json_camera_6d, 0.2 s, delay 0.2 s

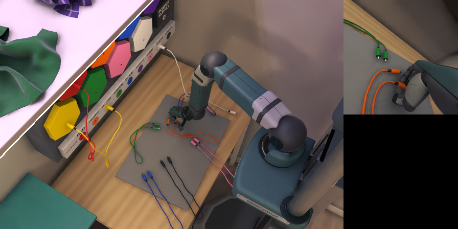R 23 37 1765, -1 55 83, -64 -65 42, 4, tips 17 32 106, 18 60 108, 6 43 73. Base. Camera 1493, 1 -55 -83
{"arm": {"position": [0.023, 0.037, 1.765], "rotation": [-0.770, 0.524, -0.363, -0.637, -0.646, 0.420], "gripper": 0.004, "thumb": [0.017, 0.032, 0.106], "index": [0.018, 0.060, 0.108], "middle": [0.006, 0.043, 0.073]}, "base": [0.000, 0.000, 0.000]}

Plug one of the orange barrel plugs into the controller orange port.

{"arm": {"position": [0.023, 0.037, 1.765], "rotation": [-0.770, 0.524, -0.363, -0.638, -0.646, 0.420], "gripper": 0.000, "thumb": [0.018, 0.041, 0.103], "index": [0.020, 0.051, 0.104], "middle": [0.006, 0.043, 0.068]}, "base": [0.000, 0.000, 0.000]}
